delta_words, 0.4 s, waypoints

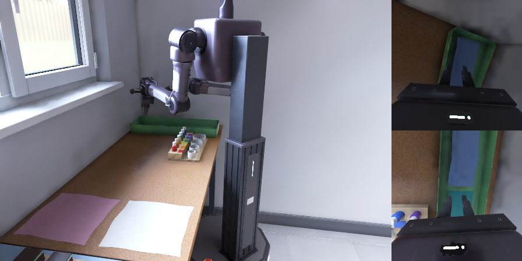R -120 465 1690, -25 93 28, -1 -29 96, 24. L -308 464 1688, -15 93 33, 0 -34 94, 24. Base. Camera 606, 0 33 95, 100 -1 0

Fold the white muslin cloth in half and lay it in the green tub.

R left 1 up 2 near 8 tipaway 0 L left 1 up 2 near 7 tipaway 0 B426557568
